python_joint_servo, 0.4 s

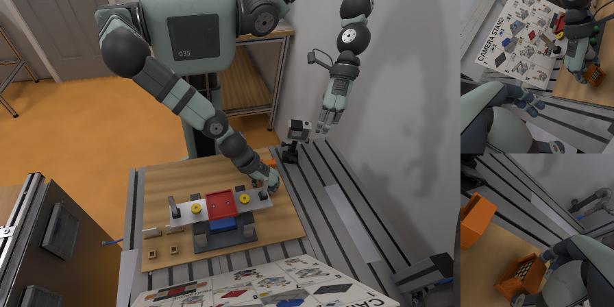R joints 103 -8 43 79 11 -1 -57, 492 136 45, 0 0 -100, 43 90 0, 28, tips 13 12 105, 12 67 105, 5 37 62, -9 34 55. L joints 171 42 -9 126 9 -11 -62, 436 294 225, 0 1 -100, -86 52 0, 44, tips 13 -11 104, 20 -68 105, 5 -68 105, -8 -34 55. Torso joints 745. Base. Camera 844 -40 635, -65 13 -75, 20 98 0
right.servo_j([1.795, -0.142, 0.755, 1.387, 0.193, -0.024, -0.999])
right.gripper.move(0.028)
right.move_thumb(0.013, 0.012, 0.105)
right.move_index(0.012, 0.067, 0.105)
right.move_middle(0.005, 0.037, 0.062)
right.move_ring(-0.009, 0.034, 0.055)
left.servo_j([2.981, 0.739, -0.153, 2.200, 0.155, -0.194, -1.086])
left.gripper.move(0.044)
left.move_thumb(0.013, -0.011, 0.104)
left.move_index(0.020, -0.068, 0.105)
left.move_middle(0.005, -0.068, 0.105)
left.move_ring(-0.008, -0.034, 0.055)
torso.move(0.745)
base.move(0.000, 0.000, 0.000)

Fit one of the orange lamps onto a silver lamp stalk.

right.servo_j([1.798, -0.142, 0.756, 1.389, 0.194, -0.026, -0.998])
right.gripper.move(0.010)
right.move_thumb(0.014, 0.031, 0.101)
right.move_index(0.014, 0.048, 0.101)
right.move_middle(0.005, 0.037, 0.059)
right.move_ring(-0.009, 0.034, 0.052)
left.gripper.move(0.045)
